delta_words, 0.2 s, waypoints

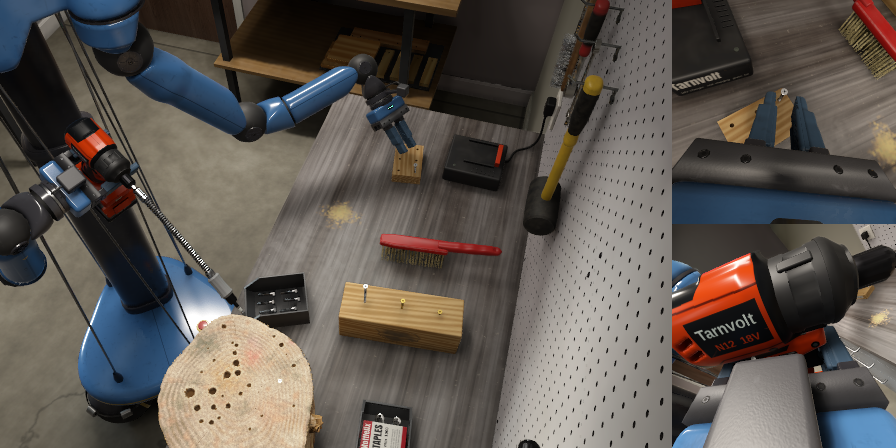R -403 763 725, 65 0 76, 64 55 -54, 65. L 162 1111 1072, 50 66 -56, -75 0 -67, 21. Base. Camera 1214, -1 80 60, 100 2 0

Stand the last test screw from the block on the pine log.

R left 1 up 2 tipaway 0 close 2 L right 6 down 21 near 2 ccw 1 close 1 B500500500
